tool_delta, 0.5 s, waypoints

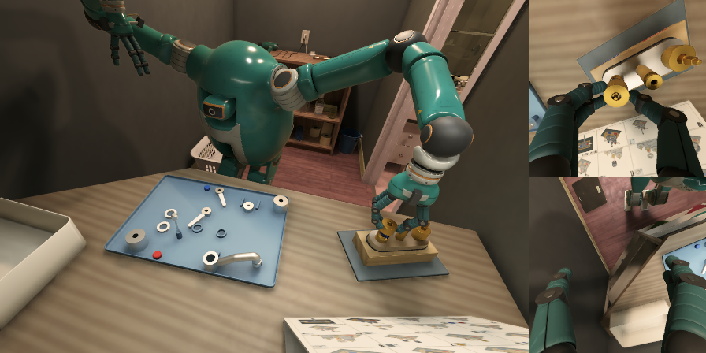R -432 235 837, 0 100 -1, 83 0 -55, 126, tips 0 -75 146, 12 74 147, -12 74 147. L 328 419 366, -1 100 0, 91 1 -40, 28, tips 0 22 145, 12 -23 146, -12 -22 146. Base. Camera 545, 4 63 78, 100 -7 0

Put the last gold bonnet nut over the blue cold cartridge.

R500500500 L500499515500500500485t500492498i500507498m500506498
